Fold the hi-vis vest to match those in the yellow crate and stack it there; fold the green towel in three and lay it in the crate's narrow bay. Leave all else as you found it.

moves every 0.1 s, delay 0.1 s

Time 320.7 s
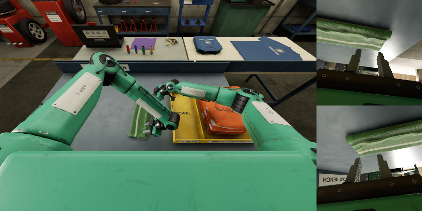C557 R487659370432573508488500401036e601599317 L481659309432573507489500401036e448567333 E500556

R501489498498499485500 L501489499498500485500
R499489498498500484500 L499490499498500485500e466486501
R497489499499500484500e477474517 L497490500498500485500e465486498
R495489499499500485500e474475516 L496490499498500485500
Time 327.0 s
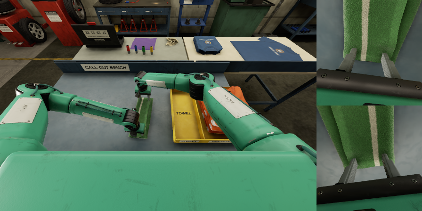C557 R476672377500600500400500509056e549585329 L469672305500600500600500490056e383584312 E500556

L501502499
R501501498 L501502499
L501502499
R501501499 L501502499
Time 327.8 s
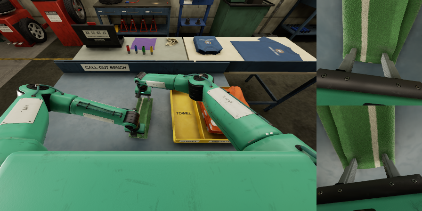C557 R476673377500600500400500509056e549586328 L469673305500600500600500490056e383585312 E500556

hold
R501501499 L500501499
hold
R501502499500500500494 L500502499500500500495
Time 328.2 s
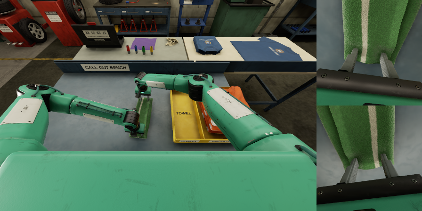C557 R476673377500600500400500509051e548586328 L469673306500600500600500490050e383585312 E500556

hold
hold
hold
R501501499500500500496 L501501499500500501495
hold
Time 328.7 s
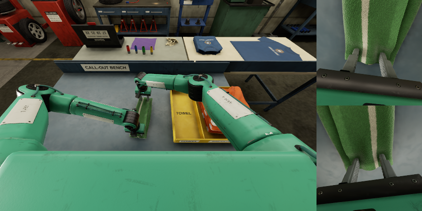C557 R476674377500600500400500509045e548587328 L469673306501600500600499490046e383585312 E500556

R501502499 L500502499
L500502499
R501501499500500500494 L500502499500499500495
hold
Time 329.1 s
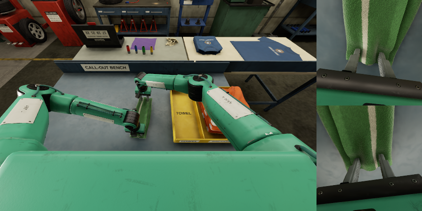C557 R475674377500600500400500509041e548587328 L469673306500600500600500490041e383585312 E500556

R501502499
hold
R502502499500500500495 L500501499500500500494
hold
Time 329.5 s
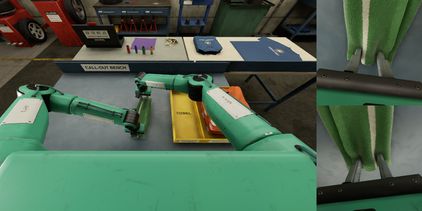C557 R475674377500600500400500509031e548587328 L469673306500600500600500491031e383585312 E500556

R501501499 L500502499
hold
R501502499500500500494 L501502499499500501495
hold
hold
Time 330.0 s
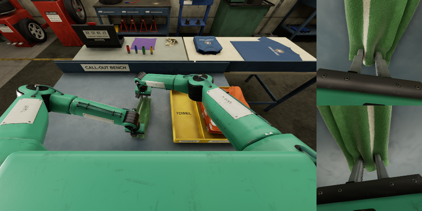C557 R476674377500600499400500509026e548587328 L469673306500600500600500491027e383585312 E500556

hold
R501502499500500500495 L500502499500500500494
hold
hold
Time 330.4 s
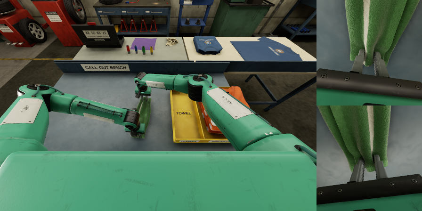C557 R476674377500600499400500509022e548587328 L469673306500600500600500491022e383585312 E500556

R501501499
R501502499500500501493 L500502499500500500494
hold
hold
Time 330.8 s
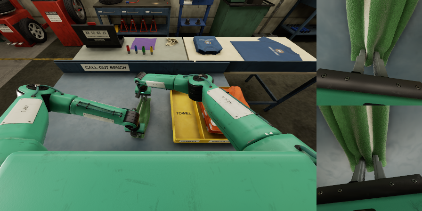C557 R475674377499600499400500509018e548587328 L469673306500600500600499491018e383585312 E500556

R501502499 L500502498
R501501499500500500493 L500502498500500501492
hold
R502502499
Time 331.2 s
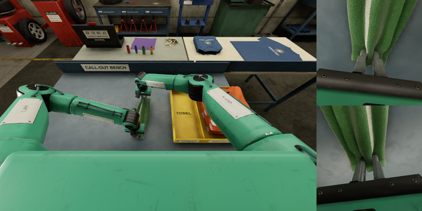C557 R475673377499600499400500509015e548587328 L469673306500600500600500491015e383585312 E500556

hold
R501502499500500500492 L500502499500500500492
R501502499500500500492 L500502499500500500492
R501502499500500500493 L500502498500500500493
R501502499501500500493 L501502498499500500493
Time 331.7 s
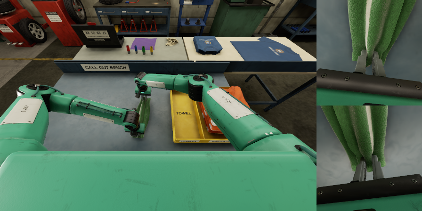C557 R475673377500600499400500509014e548587328 L469673306500600501600500491013e383585312 E500556

R501502499501500500493 L500502499499500500494
R502502499500500500500
hold
hold
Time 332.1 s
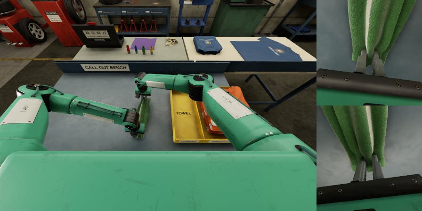C557 R475673377500600500400500509013e548586329 L469673306500600500600500491013e383585312 E500556

R501502499
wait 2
R501497499 L501497498
R502490499 L501491498
R502483499 L501483498
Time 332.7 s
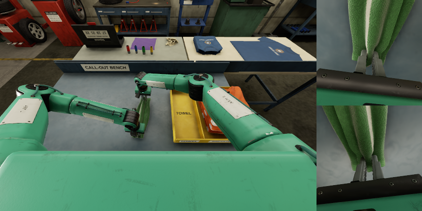C557 R476672377500600500400500509013e548586328 L469672305500600500600500491013e383585312 E500556

R502476500 L502476498
R504472499500499500500 L505473498
R507470500 L508471499500499501500
R512470500 L513470500e509486511
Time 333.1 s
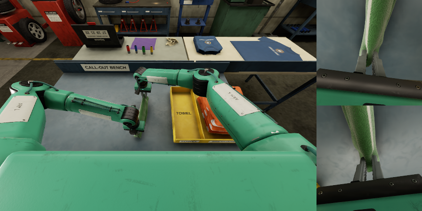C557 R477663377500600500400500509013e552581330 L470662305500600500600500491013e382581312 E500556

R516470501500499500500 L518471500e515486514
R520473501 L522474500500499500500e518488515
R521477501 L524478500
R522483501500499500500 L525484500
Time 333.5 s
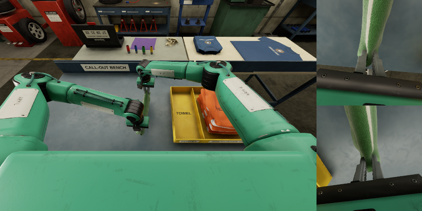C557 R483651378500600500400500508013e561574332 L477651306499600500600501492013e388575317 E500556

R522489501 L525489501500499500500
R524492501500499500500 L527491501
R526492501 L529493501500498500500
R528493501500499500500 L531494501
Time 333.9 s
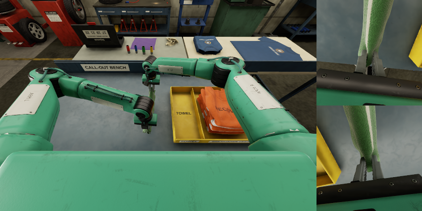C557 R493647378500600500400500507013e570570333 L488646306499600500600501493013e398575323 E500556

R529494502500498499500 L532494500e531500512
R530495502 L533494501500499499500e531498511
R531495501500499500500 L533496501
R531496501500499500500 L533497501500498500500
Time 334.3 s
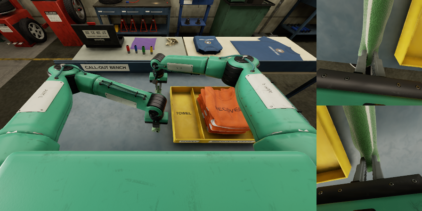C557 R505644379500600500400500505013e580568332 L501644307499600500600501495013e411575328 E500556

R530497502500498500500 L533498500
R529498502 L532498500
R528499501 L531499501501499499500
R529499501501499500500 L531500501
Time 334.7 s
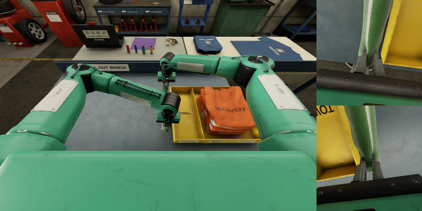C557 R517643380500600500400500504013e591567330 L515643308499600500600501496013e425576331 E500556

R529500501 L532501500500498499500
R529501502500499500500 L532501500e531503500
R529502502500498500500 L532501501500499500500e531500500
R529502501 L531502501500499500500
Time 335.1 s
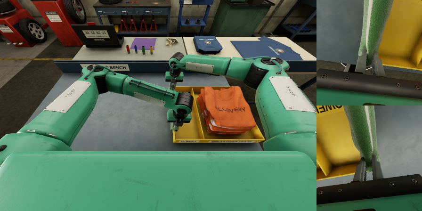C557 R529644381500600500400500502013e600567327 L528644309499600500600501498013e438578332 E500556

R527503501 L529504500
R526504501500499499500 L527505499500499499500
R523506501 L525506500
R520510500 L522510500501499499500
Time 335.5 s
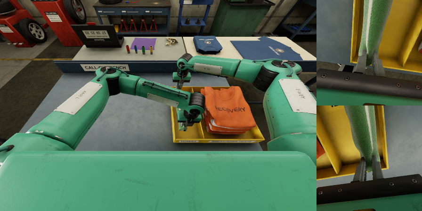C557 R541646382500600500400500501013e608567323 L541646310499600500600501499013e450579331 E500556

R517514500501499500500 L518514499
R512513500 L513514499500499500500
R508510500 L508512499
R504505500 L503507499
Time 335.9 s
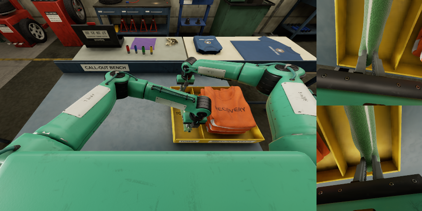C557 R548652382500600500400500500013e612569321 L548652310499600500600501500013e458583329 E500556

hold
R499499499
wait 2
R500500499 L499500499
R500502499 L500502499
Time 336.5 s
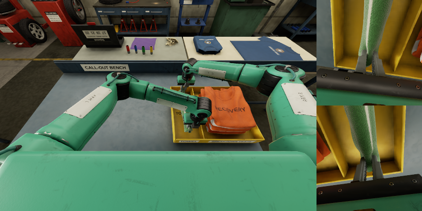C557 R549653382500600500400500500013e613570320 L549653310499600500600501500013e460584328 E500556

R501504499 L501504499500499499500
R502506499500499500500 L502505499
R503507499 L502507499
R502508499e497503501 L503508499
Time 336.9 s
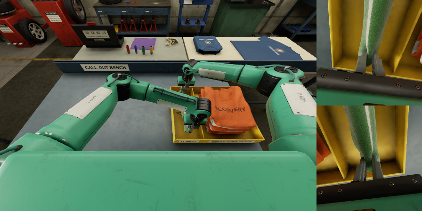C557 R550655382500600500400500500013e613571320 L549655310500600500600500500013e460585328 E500556

R502508499e496503502 L502508499
R502508499 L502508499
R502508499 L502509499
R502508499 L502509499
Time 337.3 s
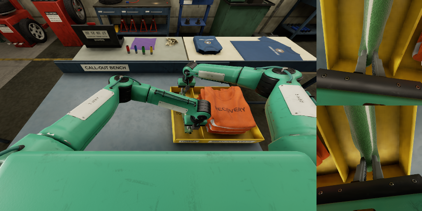C557 R551659382500600500400500500013e613573320 L551659310500600500600500500013e461587327 E500556

R502509499 L502509499
R501509499 L501508499e502502499
R499508499 L500508499
R497507499 L498507499
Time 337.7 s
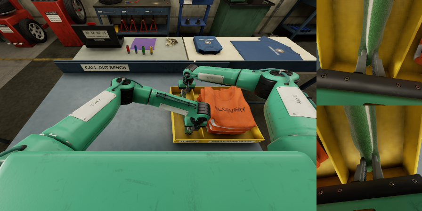C557 R552663382500600500400500500013e612575320 L552663310500600500600500500013e463589326 E500556

R495506499 L494507499
R492506499 L491506499500499499500
R490505499 L489505499
R489504499 L489504499
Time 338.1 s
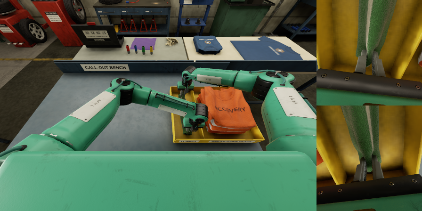C557 R550666382500600500400500500013e610576320 L550666310500600500600500500013e461590326 E500556

R491504499 L491505499
R494505499 L494506499
R498506499 L498506499
R501505499 L501505499
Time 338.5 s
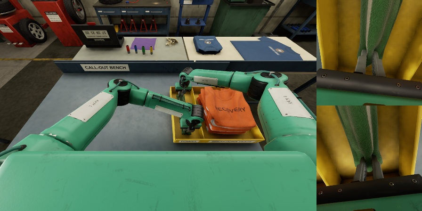C557 R547669382500600500400500500013e608578321 L547668310501600500600499501013e458592326 E500556

R503503499 L503504499
R504502500 L504502499
L502501498
R501501499
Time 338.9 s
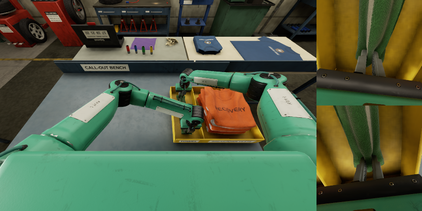C557 R548670382500600500400500499013e608579321 L548670310500600500600500501013e460593325 E500556

hold
hold
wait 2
R500500500500500500510 L500500499499500500510
R500500500500500500504 L500500499499500500505
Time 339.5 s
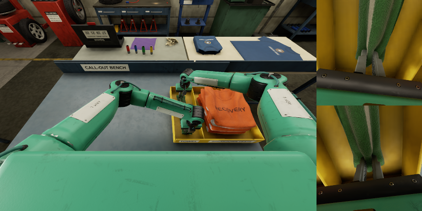C557 R548670382500600500400500499013e608579321 L548670310500600500600500501013e460593325 E500556

hold
L499500499500500500497
hold
hold
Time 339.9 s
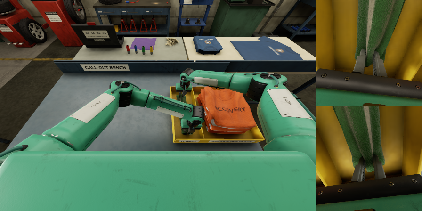C557 R549671382500600500400500499018e608579321 L549670310500600500600500500017e460593325 E500556

R499500499500500500504 L499499499500500500505
L499500499
hold
hold
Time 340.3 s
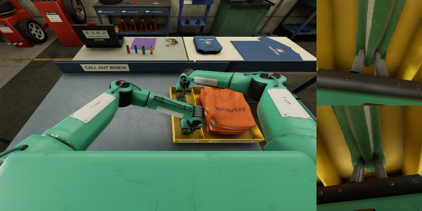C557 R548671382500600499400500499022e608579321 L549670310500600500600500500022e460593325 E500556

R499500499500500499506 L499500499500499499506
hold
R499499499501500500506 L499501499500500500506
hold
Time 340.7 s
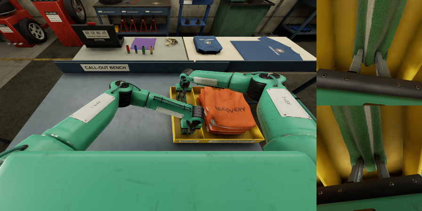C557 R548671382500600499400500499034e608579321 L549670310501600500600499501034e460593325 E500556

R500500499500500500506 L499500499500500500506
hold
R499500499500500500506 L499500499500500500506
hold
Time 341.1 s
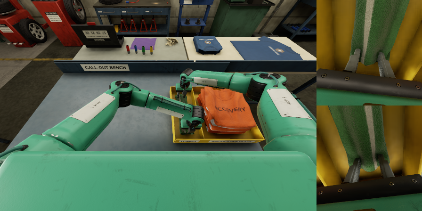C557 R549671382500600500400500499046e608579321 L548671310500600500600500501046e460593325 E500556

R499500499500500500506 L499500499500500500506
L499501499
R499500499500500500506 L499501499500500500506
L499500499
